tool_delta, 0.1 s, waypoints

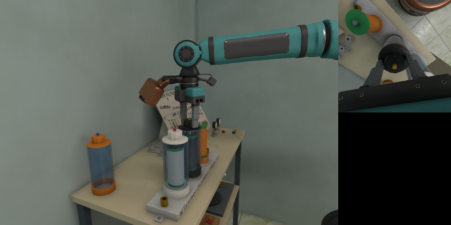R 62 201 710, 0 100 0, 50 0 -87, 54. Camera 421, -1 23 97, 100 3 0

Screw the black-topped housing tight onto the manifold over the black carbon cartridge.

R500500500500500404500
